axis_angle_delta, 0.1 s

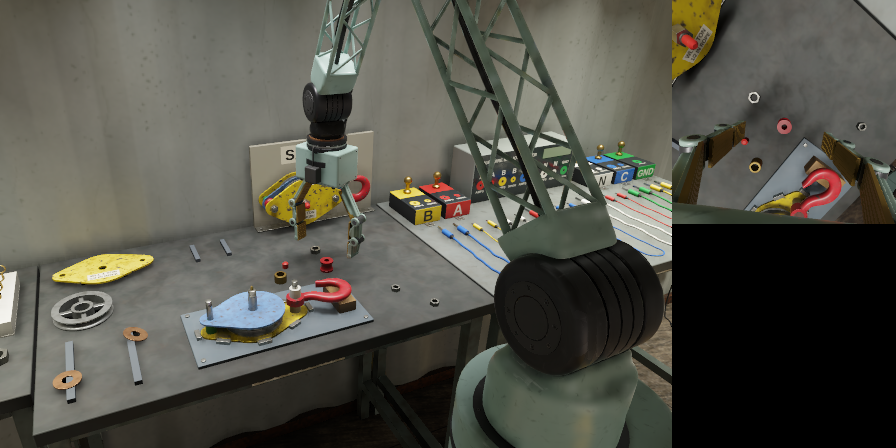R 55 -687 77, 1 1 -100, -50 87 1, 143. Camera 520 376 694, -38 -82 -44, -91 42 1

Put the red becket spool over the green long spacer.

position: -0.3 -0.1 -0.9; rotation: -0.72 0.69 0.00 1.4
